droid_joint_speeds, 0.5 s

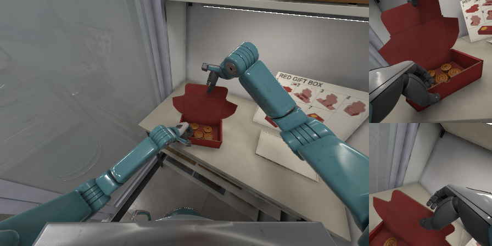R joints 64 21 -43 95 28 -87 58, 613 -113 1077, 14 23 -96, 98 -18 10, 37, tips 16 21 125, 21 72 126, 4 73 125. L joints 28 12 -47 100 12 -60 48, 475 -28 868, 3 -39 -92, -98 18 -10, 27, tips 15 -26 124, 21 -68 125, 4 -68 126. Torso joints 351. Base. Head 0 50. Camera 130 0 1402, 64 0 -77, 0 -100 0

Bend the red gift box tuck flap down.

[-0.07, 0.02, -0.02, 0.06, -0.09, 0.09, 0.04, 0.82, 0.000, 0.017, 0.000, 0.000, -0.019, 0.000, 0.000, -0.016, 0.000, -0.01, -0.02, -0.01, -0.05, -0.01, 0.04, 0.00, 0.89, 0.001, -0.016, -0.004, -0.001, 0.013, -0.002, 0.000, 0.008, -0.003, 0.000, 0.000, 0.000, 0.000, 0.00, 0.00]
